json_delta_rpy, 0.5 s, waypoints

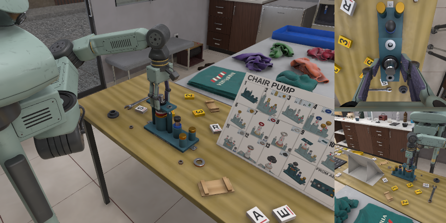R 613 8 140, 0 0 -100, -100 0 0, 51. Base. Camera 83 -575 598, 58 61 -54, 71 -70 -2

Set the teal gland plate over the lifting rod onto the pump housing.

{"arm": {"position": {"x": 0.1, "y": 0.1, "z": -15.1}, "rotation": {"roll": 0.0, "pitch": 0.0, "yaw": 0.1}, "grip": 0.36}, "base": {"forward": 0.0, "left": -0.1, "turn_left": 0.0}}
